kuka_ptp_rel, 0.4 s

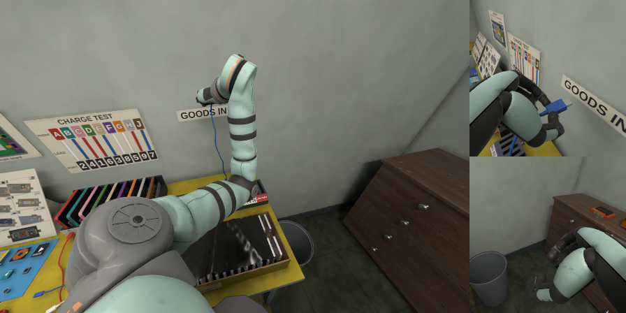R joints -6 63 6 128 88 -64 60, 381 -286 1014, 2 57 -82, 100 -3 0, 14, tips 14 21 91, 14 58 92, 6 37 62. L joints 61 13 28 116 -16 -145 125, 411 484 1282, 57 50 -65, 65 -76 0, 5, tips 16 -26 91, 15 -50 92, 5 -38 52. Torso joints 319. Base. Head 43 35. Camera 85 59 1462, 56 56 -61, 69 -73 -4

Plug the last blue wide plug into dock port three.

R: PTP_REL {A1 -0.05, A2 -0.02, A3 0.03, A4 -0.05, A5 0.05, A6 0.03, A7 -0.11}
L: PTP_REL {A1 0.30, A2 -0.14, A3 -0.21, A4 -0.17, A5 -0.54, A6 -0.21, A7 0.24}
L: GRIP(0.0)
L: SET_thumb({thumb_x 0.0, thumb_y 1.0, thumb_z 0.5})
L: SET_index({index_x 0.0, index_y -1.0, index_z 0.6})
